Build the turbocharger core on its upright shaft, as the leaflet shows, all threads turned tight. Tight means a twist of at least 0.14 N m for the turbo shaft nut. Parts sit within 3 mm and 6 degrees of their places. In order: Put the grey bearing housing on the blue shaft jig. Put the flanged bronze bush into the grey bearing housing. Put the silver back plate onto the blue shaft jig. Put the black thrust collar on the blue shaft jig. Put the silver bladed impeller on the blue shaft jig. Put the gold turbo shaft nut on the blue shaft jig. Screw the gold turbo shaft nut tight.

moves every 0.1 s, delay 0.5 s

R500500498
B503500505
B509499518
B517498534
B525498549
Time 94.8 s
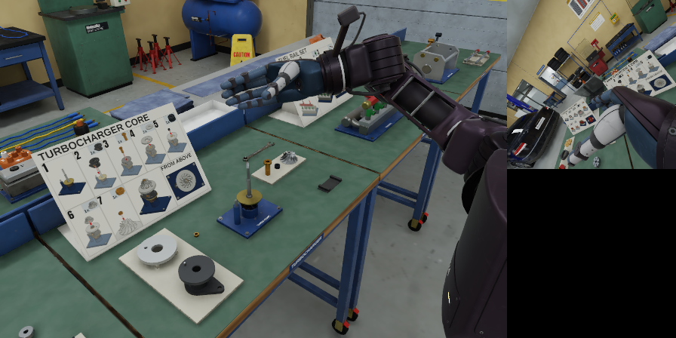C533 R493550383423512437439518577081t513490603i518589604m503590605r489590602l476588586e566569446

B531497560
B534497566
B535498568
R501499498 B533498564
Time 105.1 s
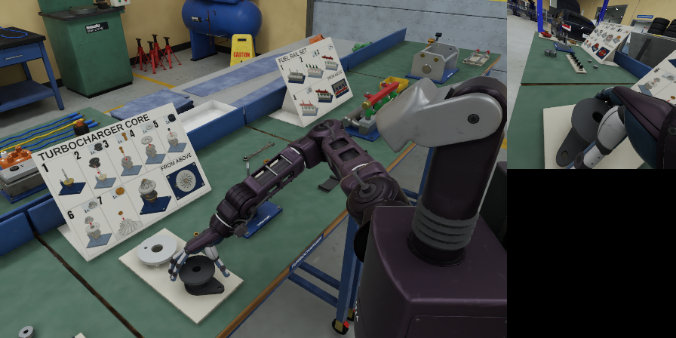C533 R461668403495591459401490490081t512477596i517594601m503598601r490597599l477590585e540612458

Rt500505503i500499500m500494500l500502499
Rt500506503m500495500r500496500l500502499
Rt500507502m500495500r500495500
Rt501502501m500499500r500495500
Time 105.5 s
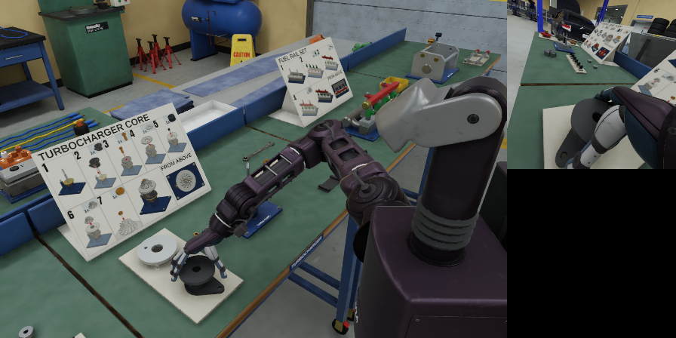C533 R461668403494591459401490490081t512483600i518595601m503592605r490589602l477583588e540612458

Rt500512503i500493502m500496500r500500501l500499500
Rt500524504i500488504m500493501r500502500
Rt501535503i499484504m500490500
Rm500489501r500496500l500505497
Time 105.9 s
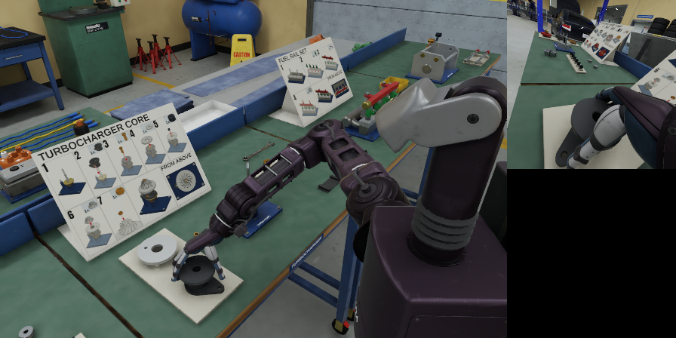C533 R461668403495591459401490490081t512488603i518594601m504585605r490583602l476584588e540612458

Rt501531502i499481505m500485500r500495501l500506497
R499500499500500500500t500528501i499481505m501484500r500494501
Rt499528501
hold
Rm501487500r501496500l500499501
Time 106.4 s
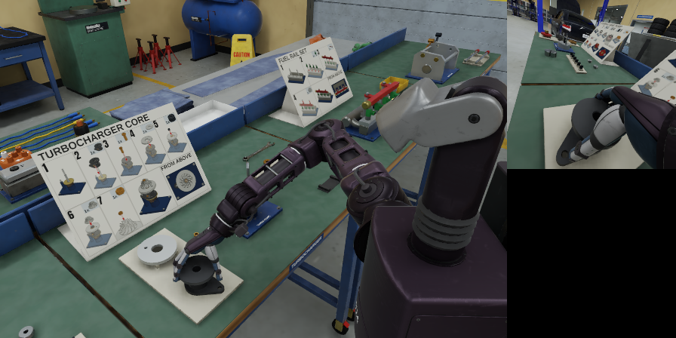C533 R461668403494591459401490490079t513497605i518591602m503584605r489584602l477583588e540612458

hold
Rt497515502i499492503m500493501r501493500
Rt498513500i499490503m500489501r500487501
Ri499489503r500488501
Rr500490501
Ri499491502r500493500
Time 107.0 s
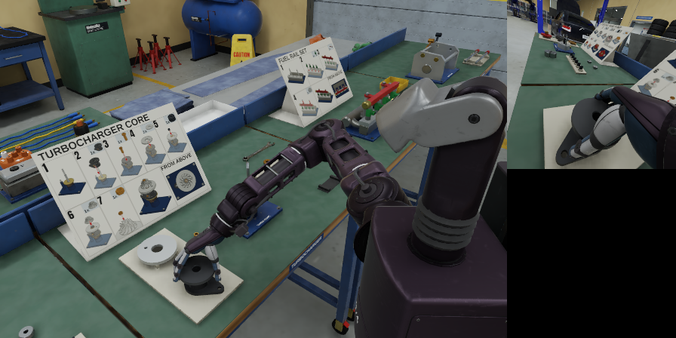C533 R461668403494591459401489490078t513496605i519591603m503582604r489582602l476588586e541612458

Rt499512500i499491502m501491500r501495500
hold
Rt498511499m500490500r501493501
hold
hold
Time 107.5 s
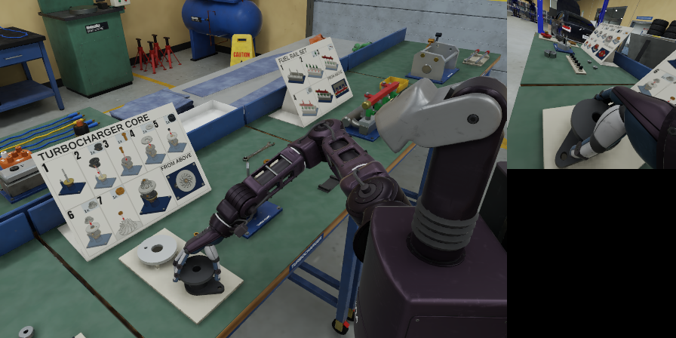C533 R461668403494591459401488490074t514498604i519589603m503580605r488578602l476588586e540612458

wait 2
R500495499
R500489499
R500485498
R500484498
R500488498t498508499i499492502
Rt499510499
R501494500t499511498i499491502
hold
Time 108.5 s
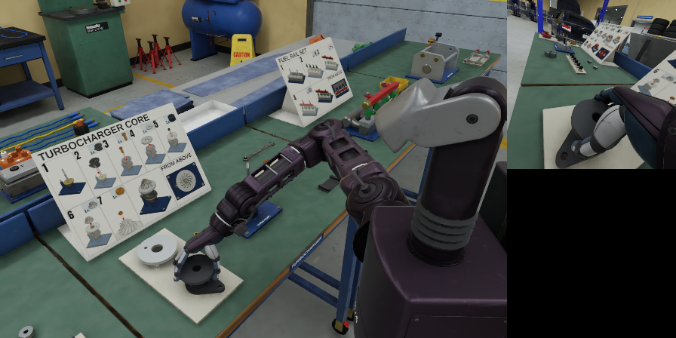C533 R461666403495591459401490490070t514502604i518588603m501580605r488577602l476588586e541611458

Rt498511498m502488500
Rt498510498i499490502
hold
hold
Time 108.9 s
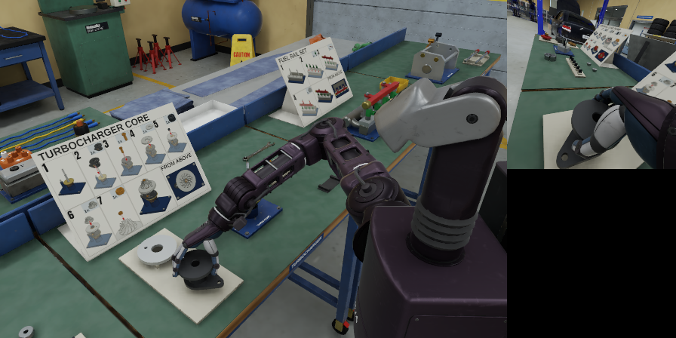C533 R460663403495591459401490490069t514503603i518588603m501581605r488577602l476588586e541610458

R501484499501505500500
R502471500501510501500
R504464503501514501500
R505464505500517500500
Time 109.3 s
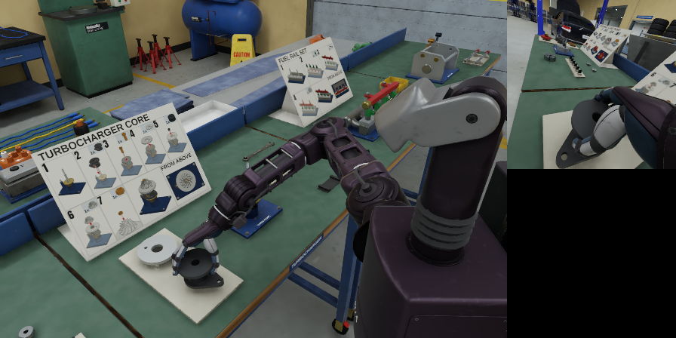C533 R460663403495591459401490490067t515505603i518587603m501581605r488577602l476588586e541610458

R505465507500518500500
R506468509500518500500
R507470510501518500500
R507473512501518500500
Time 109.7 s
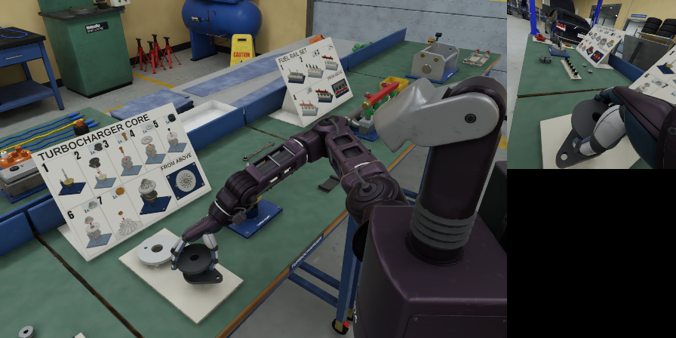C533 R460656403490591460401489500067t515505603i518587603m501581605r488577602l476588586e544608458

R507475513501518500500
R508477514500518500500
R509478516500518500500
R509480517501518500500
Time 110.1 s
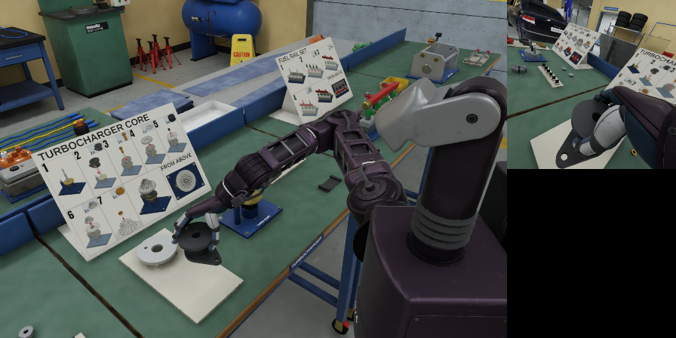C533 R462642407480591464404489527067t515505603i519587603m501581605r488577602l476588586e548604458

R509482517501518500500
R508483517500517500500
R507488514500514499500
R505492510500509499500e505493499
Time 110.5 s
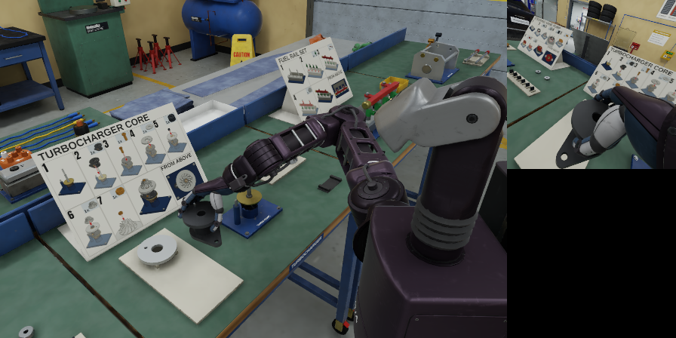C533 R465633414470591470415489551067t515505603i519587603m501581605r488577602l476588586e550602458

R504493507501506500500
R504493506501506499500e504487499
R504493505501506499500e505479497
R504492507501508499500e506473496
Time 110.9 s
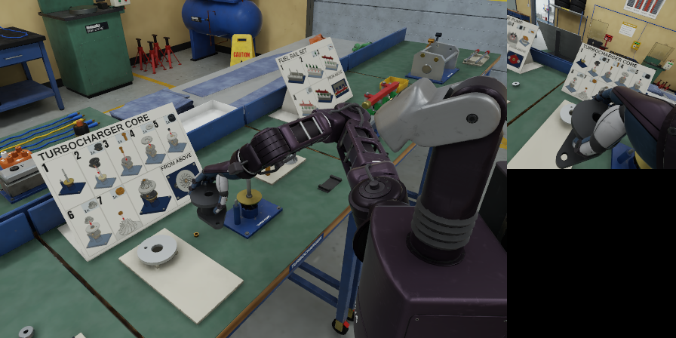C533 R468626422463590479431489572067t515505603i519587603m501581605r488577602l476588586e551601458

R506488513501512500500e510471495
R509486520500516501500e514468492
R511486523500518501500e515463489
R512488524501519500500e513460486
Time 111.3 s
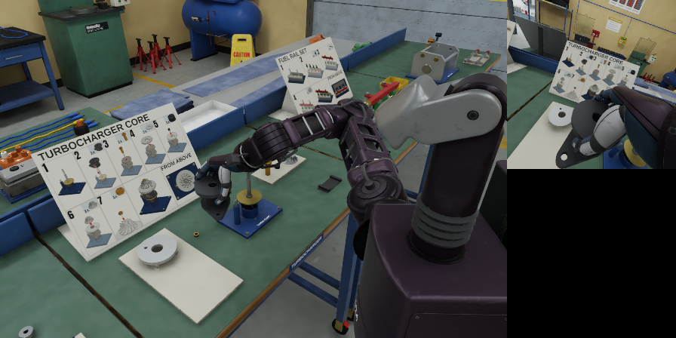C533 R470625426462591482439490578067t515505603i519587603m501581605r488577602l476588586e553596458

R512491525501518499500e511462484
R512491527500518500500e510463481
R512492528500518500500e508465481
R513493529501519500500e504466480
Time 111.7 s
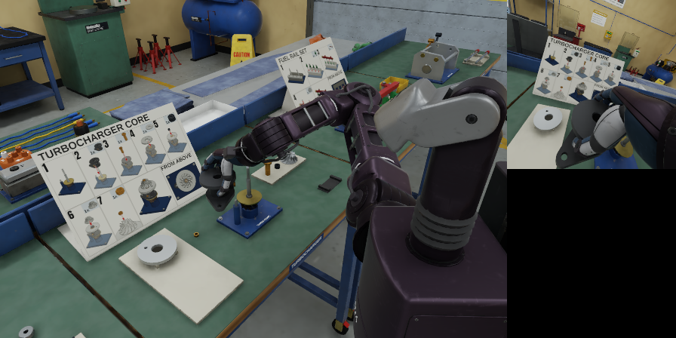C533 R472621433459591490455489589067t515505603i519587603m501581605r488577602l476588586e557583455

R514495531501519500500e501469480
R514497532501518499500e498471480
R514497531500516499500e497480484
R513498528500514500500e499491492
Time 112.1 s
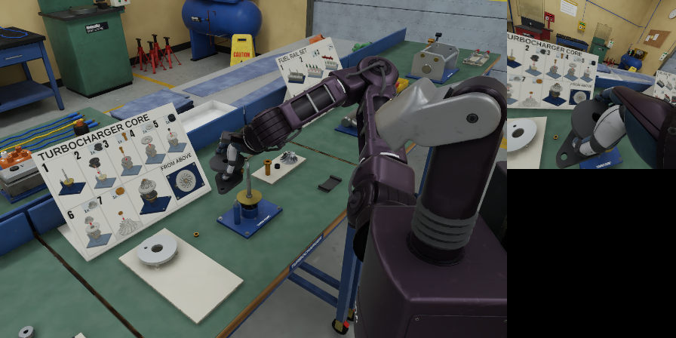C533 R477619445458591501481490598067t515505603i519587603m501581605r488577602l476588586e561567448

R509498520501510500500e499499499
R506498511501506499500e498501501
R503498503e499500500
Re499500500
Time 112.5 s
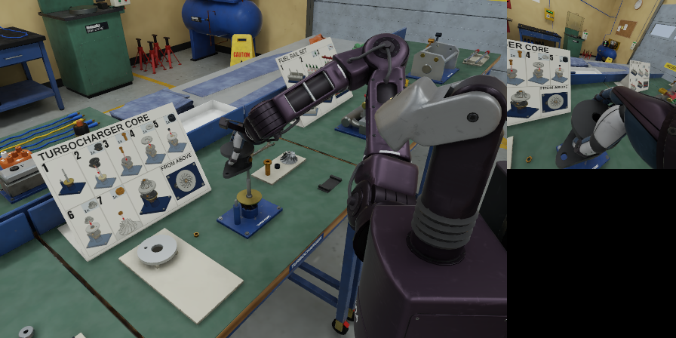C533 R482618460460591513507489599067t515505603i519587603m501581605r488577602l476588586e561556440

hold
R501496498500500500500
hold
hold
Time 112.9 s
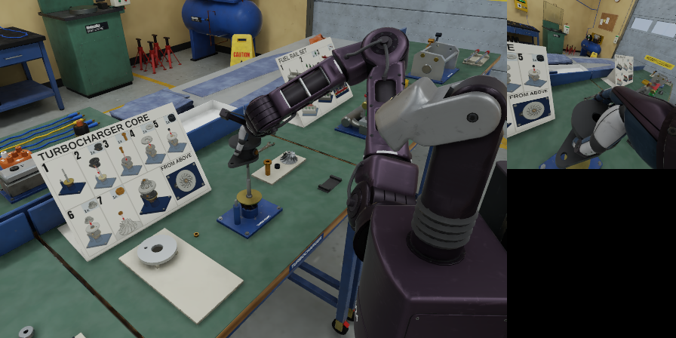C533 R486619468462591518520489597067t515505603i518587603m501582605r487577602l476588586e560556440

hold
hold
hold
hold
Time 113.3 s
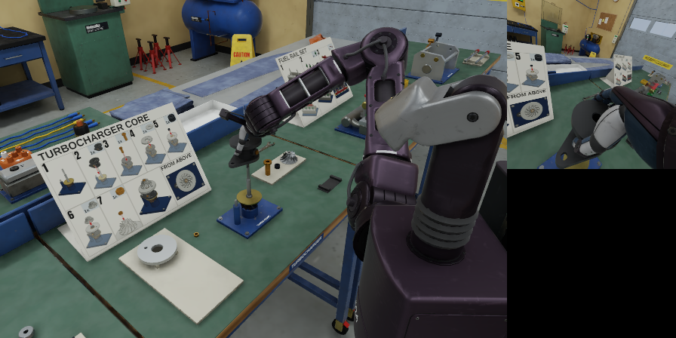C533 R486619468462591518520489597067t515505603i518587603m501582605r487577602l476588586e561556440

hold
R502502499502502502500
R503507500504503503500
R502512500503502502500e492500501
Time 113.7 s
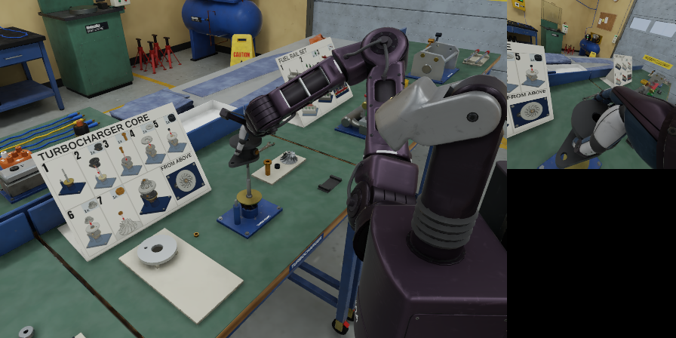C533 R486619468462591518520489597067t515505603i518587603m501582605r487577602l476588586e561556440

R501516499502500501500e488497498
R501521498e488503503
R501525498e488511509
R501528498e482509507
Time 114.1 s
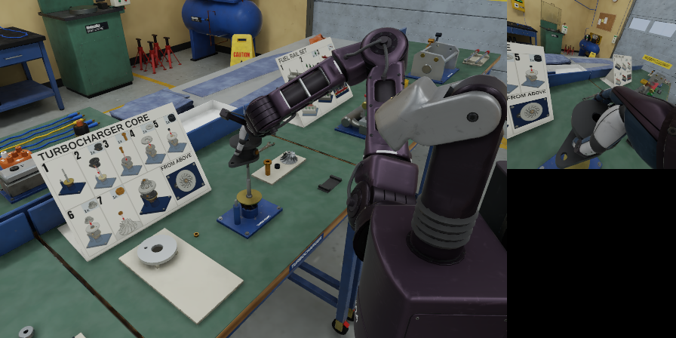C533 R486620468460590520522488597067t515505603i518587603m501582605r487577602l476588586e560557441

R502530498e481511507
R501530497e482513509
R501528498e480512507
R501522498e484510505
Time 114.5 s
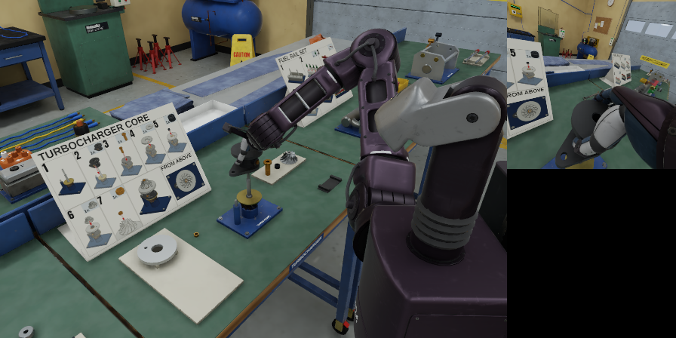C533 R486629469459588523523486596067t515505603i518587603m501582605r487577602l476588586e555559443

R501516498e491511505
R502511498e493508503
R501508498e492505501
Re495502500
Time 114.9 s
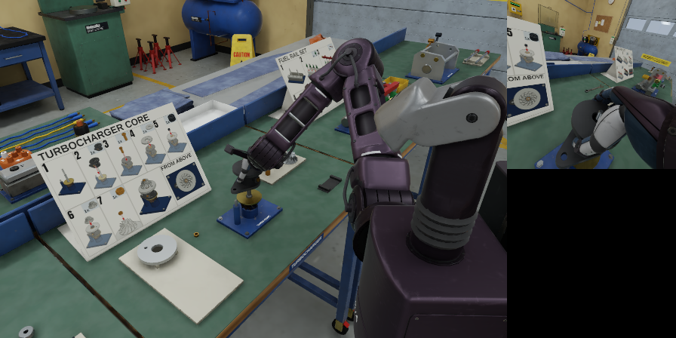C533 R486643469459588523523486596067t515505603i518587603m502582605r487577602l476588586e546564447

R501500498
hold
hold
R500502499t499504499i499495501m501494500r500497500
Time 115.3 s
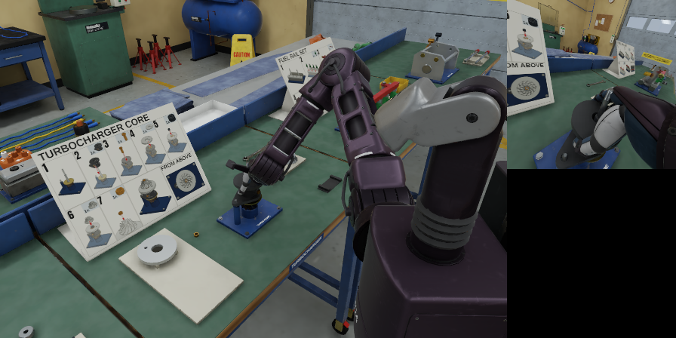C533 R486651469459588523523486596066t515506603i518587604m502581605r487576602l476588586e542568449

Rt500499500i499500500m500500501r499500500
Rt500497500i500502500m500502500r500502500l500502499
R500501499t500495500i500503500m500503500r500504500l500504497
Rt499488501i500505499m500509498r501511500l500508494
Rt498475495i499513493m501523489r500521494l498514487
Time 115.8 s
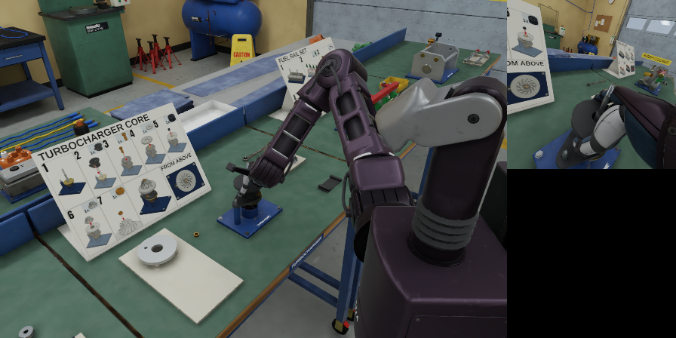C533 R486652469459588524523485596065t515506603i519587604m502581605r488576602l476588586e542568449

Rt498474491i498523483m501523487r500521492l498514487
Rt499481491i499517487m501513492r501515492l499509491
Rt497491494i500504496r502509495
Rt499497497i500495503m500499501r501505496l500501498
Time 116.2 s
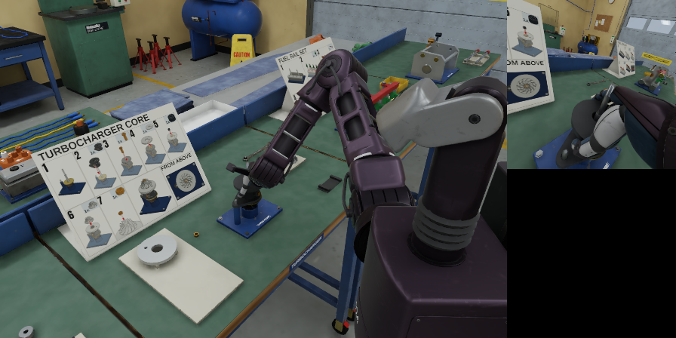C533 R486652469459588523523485596077t516500603i519592603m502586605r488581602l476590584e542568449

R500495499l501499502
R500487499i500497502
R501475499r500501500
R502463498e512468480
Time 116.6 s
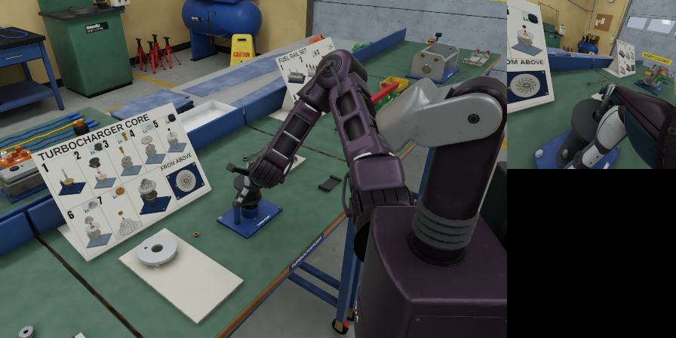C533 R486652469459588523523486596081t514474595i518611589m503607594r489603594l475603572e542568449

R503454498e518464475
R505450497e530474480
R506456497e536489489
R506467498e531498495
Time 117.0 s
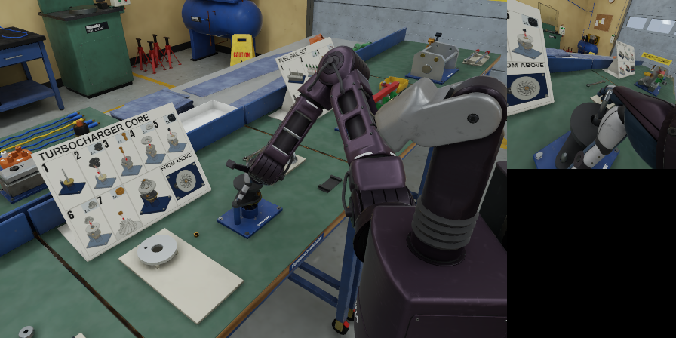C533 R487647469459588523523486596081t513473593i518605593m503606595r489606592l475602574e544564446

R504479499e520501498
R501491499500500500500
hold
hold
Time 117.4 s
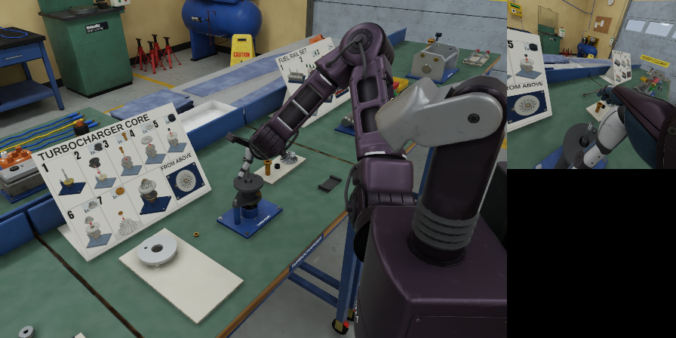C533 R489627468459588523523486596081t513473593i518605594m503606595r489606592l475602574e555553438

hold
hold
hold
hold
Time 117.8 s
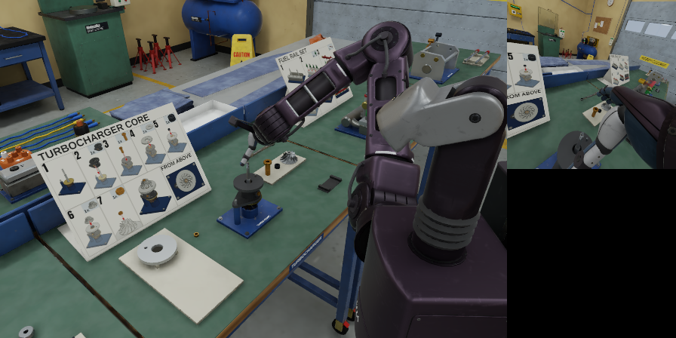C533 R490622468459588522523486596081t513473593i518605594m503606595r489606592l475602574e560553437

hold
hold
R499500500
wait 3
Ri500499501m500499500
Rt500503503i498496504m500482504r500493503l500499501
Rt502508506i497490507m500452498r500465506l501484512
Rt498514509i496486509m501439480r501434486l504449511
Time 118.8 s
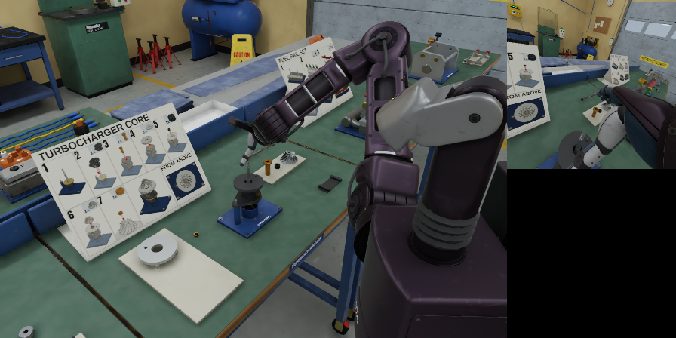C533 R490622468459588522523486596081t513473593i518605594m503606595r489606592l475602574e560553437

Rt500513507i497488507m502450468r502438466l507434488
Rt501509505i498492504r500463459l505449466
Rt500504502r500490474l503479467
Rm501498494r501498492l501497484
Rm501499495r500500498
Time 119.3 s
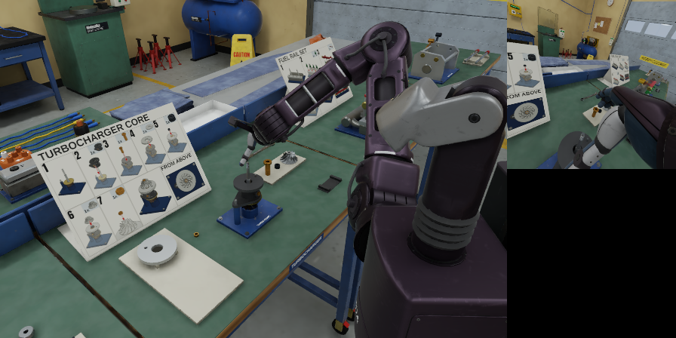C533 R490622468459588522523486596081t514480599i515597600m504562594r492571597l476584586e560553437

R501500504500501500500t500512501i500489501r500500498l501500496
R504501512500502501500t500514501
R509503524500503502500t500513501i500487501
R513506536499503503500t500511500i500488500
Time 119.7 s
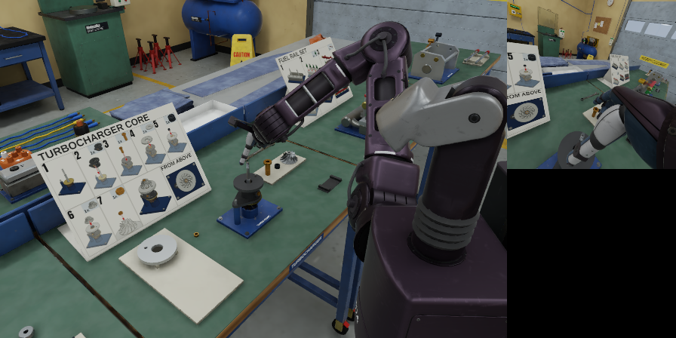C533 R490622468459588522523486596062t513489603i513589604m505537567r491534558l482533554e560553437

R516510544499505503500t500504500i500494500
R517513546499506503500t500514500i500486500m500500498r500500498l500500499
R516517547499507504500t500503500i500497500m499500500r501500500l500499500
R516522546500507505500t500502500l500500501
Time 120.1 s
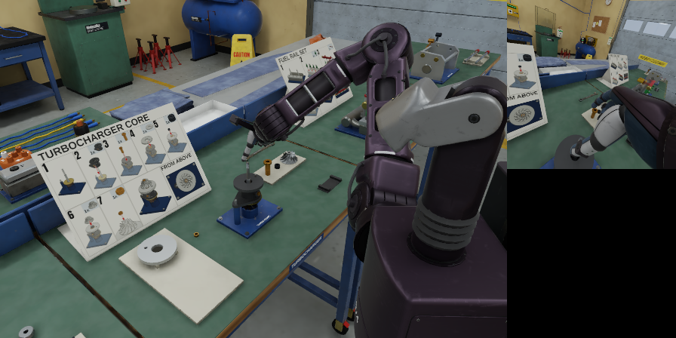C533 R491623474458588523525487596043t513502604i513578605m506536563r491534556l482533550e562554438

R515528542500507505500t500499500m500500501r500500501l500500501
R514533538500508505500
R511537533500508505500
R509539526500508504500
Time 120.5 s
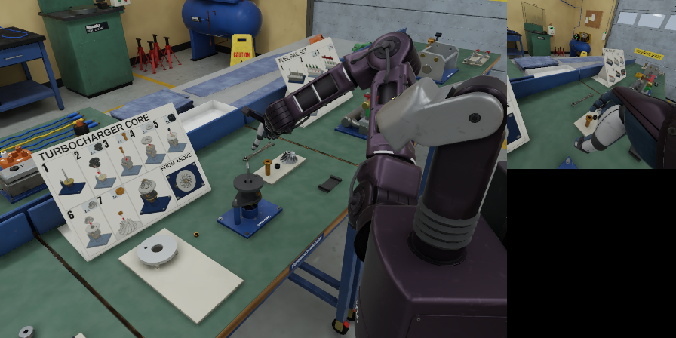C533 R498629494456586525534491594026t513512605i513565606m505536562r492534555l482533550e566561442

R506535517500507504500
R503527509500505503500
R501516503
R501506501
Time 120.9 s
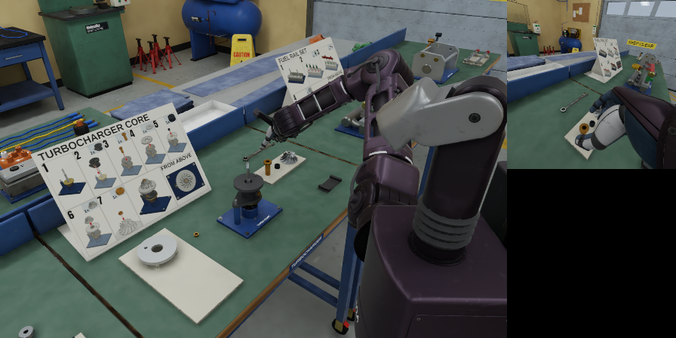C533 R504642511452583529544494590028t513511605i513567605m505536563r492534556l482533551e565572449

R500500499501501500500
hold
hold
hold
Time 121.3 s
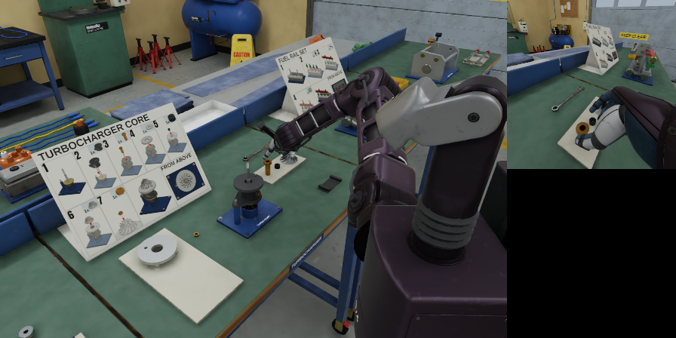C533 R506654517451581532550497586028t513511605i513567605m505536563r492534556l482533551e562581453

hold
hold
R498507504
R496514508
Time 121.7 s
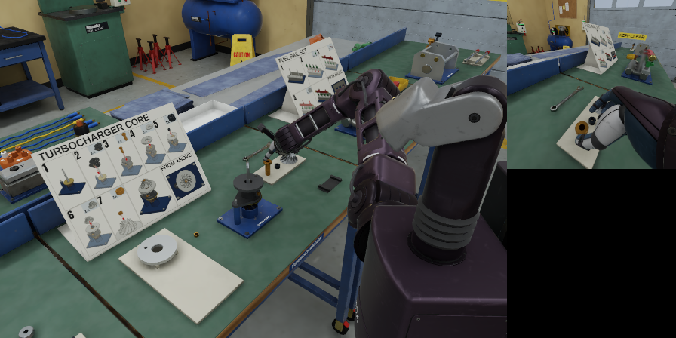C533 R506654517451581533551496586028t513511605i513567605m505536563r492534556l482533551e562581453

R495517508
R496517505
R499514502500500500500
R500510499
R500505499
hold
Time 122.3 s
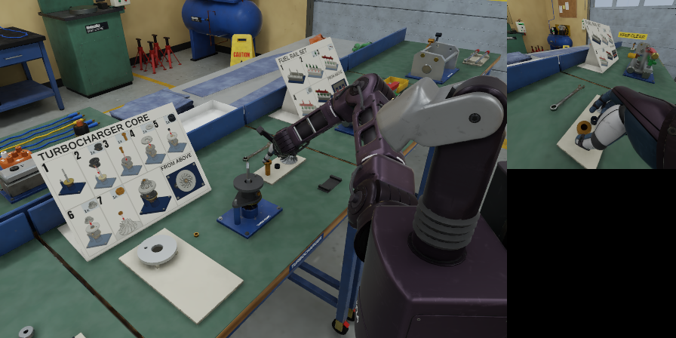C533 R505659519451581532551496586028t513511605i513567605m505536563r492534556l482533551e560585455

hold
hold
Rt500505500i500495500
hold
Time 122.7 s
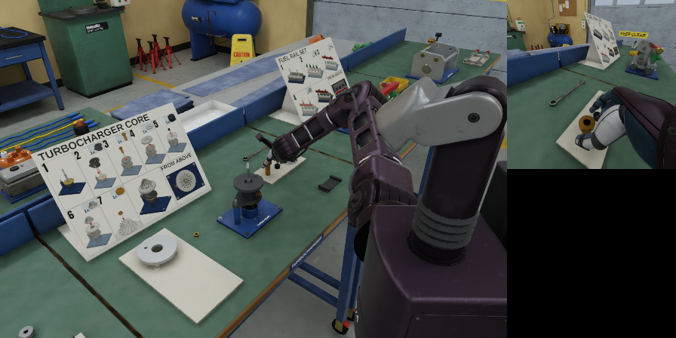C533 R505664520451581532551496586028t513511605i513567605m505536563r492534556l482533551e558589456

Rt500505500
Rt500505500i500495500
Rt500505500i500495500
Rt500505500
Rt500505500i500495500
Rt500505500i500495500
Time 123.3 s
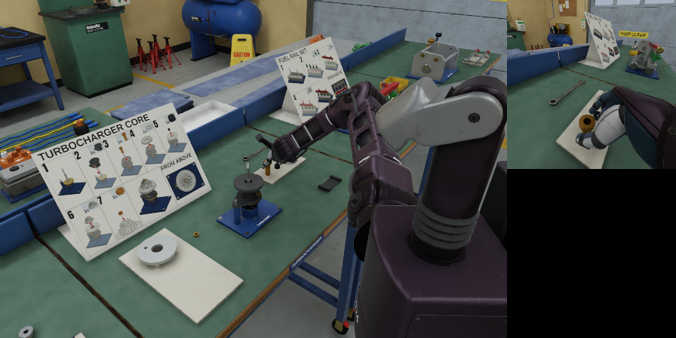C533 R505664520451581532551496586023t513515605i513563605m505536563r492534556l482533551e558589456

Rt500503499i500497499
Rt500509498i501492498m500500498r500500499l500500498
Rt501515496i502487496m500500497r500500497l501500498
Rt501516495i502486496
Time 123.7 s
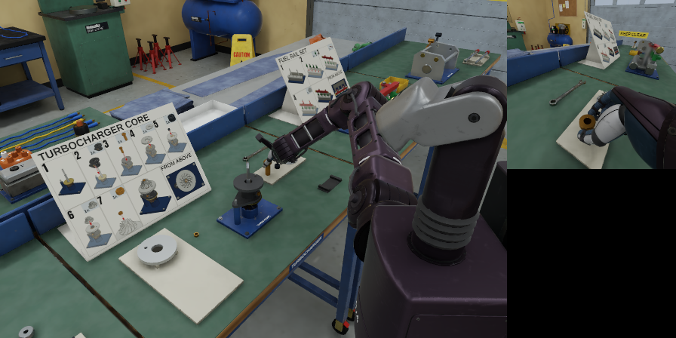C533 R505664520451581532551496586016t513520605i513559605m505536563r492534556l482533551e558589456

Rt501516495i501485495m500500497l501500498
Ri501485496m500500497r500500498
Rr500500498l500500498
Rm500500497r500500498l500500498
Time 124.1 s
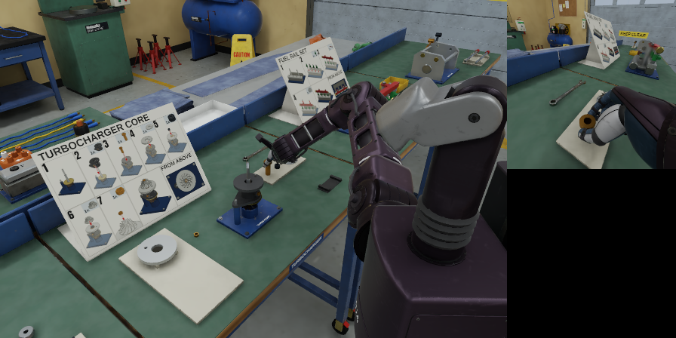C533 R505664520451581532551496586013t513521605i513557605m506537561r492534555l482533549e558589456

hold
R500495499m500500497r500500498l500500498
R500488499
R500482499
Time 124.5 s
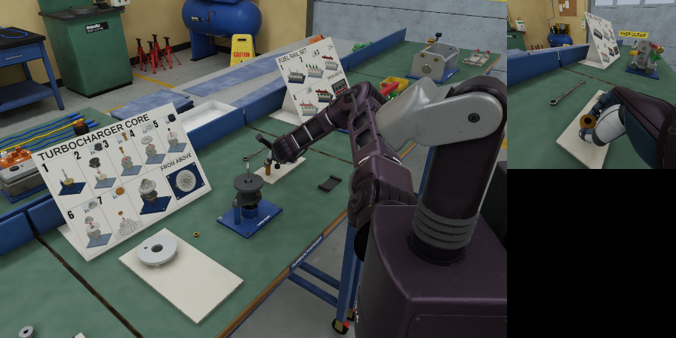C533 R505664520451581532551496586012t513522604i512557605m506537558r492534552l483533547e558589456

R500479498500499500500i503484495m500501498r500501498l500501498
R500474498500498500500
R499466497500495500500
R498459493500492500500
